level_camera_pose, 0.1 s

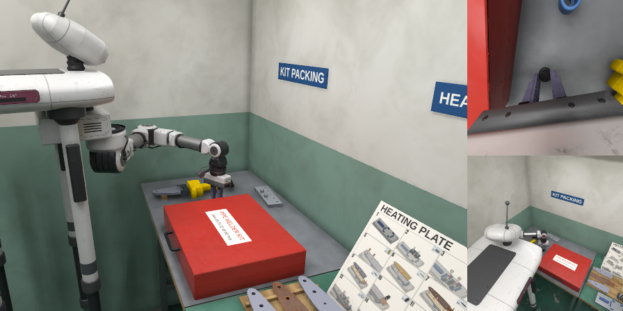R -66 640 1381, -5 100 -6, -78 0 63, 22. Base. Camera 676, 0 30 95, 100 -1 0
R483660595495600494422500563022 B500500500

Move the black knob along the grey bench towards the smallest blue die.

R484663595495600494422500563000
